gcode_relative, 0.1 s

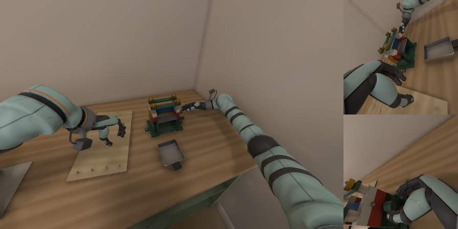R 662 -242 90, -20 97 -16, 88 10 -47, 37, tips 12 14 105, 20 64 106, 5 64 105. L 459 85 162, 0 0 -100, -76 65 0, 30, tips 12 -18 105, 20 -61 105, 5 -61 105. Base. Camera 175 -23 475, 75 -22 -63, -24 -97 4

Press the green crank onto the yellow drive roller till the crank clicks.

T1 G91 G1 X-1.2 Y7.8 Z-2.4 A0.0 B0.0 C0.0 S37.6
T2 G91 G1 X0.0 Y0.0 Z0.0 A0.0 B0.0 C0.0 S29.9
